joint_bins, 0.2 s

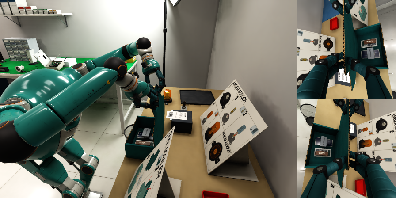R joints 123 70 -63 99 103 -69 49, 583 -80 270, 37 50 -78, 88 8 47, 0, tips 0 -6 144, 12 9 146, -12 6 145. L joints 124 70 -64 99 -78 69 -129, 583 70 267, 38 -49 -79, -89 6 -46, 0, tips 0 7 145, 12 -8 147, -12 -6 146. Torso joints 364. Base. Camera 691 -654 615, -18 86 -48, 98 19 -2

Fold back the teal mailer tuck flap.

123 138 128 156 102 146 136 0 128 128 128 128 128 128 128 128 128 123 140 128 157 100 110 138 1 128 128 128 128 129 127 128 128 128 128 128 128 128
